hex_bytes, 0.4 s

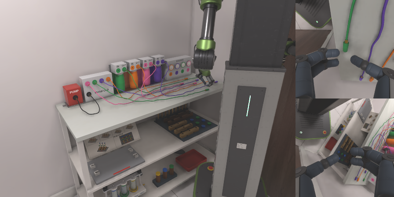R 675 441 1223, -64 77 7, -76 -64 12, 22, tips 0 -20 129, 12 19 131, -12 19 130. L 420 545 1455, 26 96 10, -47 3 88, 21, tips 0 20 130, 12 -18 131, -12 -18 131. Base. Camera 591, -1 40 92, 100 4 0

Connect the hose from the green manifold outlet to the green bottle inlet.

800800800800800800D3E80080080080080080080080080082E7FF872800800800D53800800800800800800800800800800800800
